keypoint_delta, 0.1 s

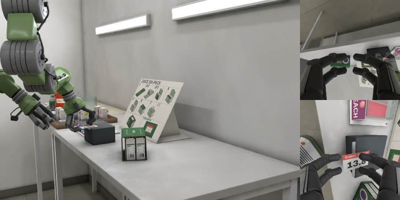R -302 315 1508, 34 92 19, 80 -39 45, 39, tips 18 -28 131, 18 28 131, -18 28 131, -18 -28 131. L -398 264 1334, 69 72 10, -15 0 99, 12, tips 18 14 131, 18 -14 130, -18 -15 130, -18 15 130. Base. Camera 387, 0 13 99, 100 2 0

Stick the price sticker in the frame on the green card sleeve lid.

R510505505504497502496501498t500501500i500499500m500500500r500501500 L500500500499500504501500496t500501500i500500500m500500500r500499500 B500500500
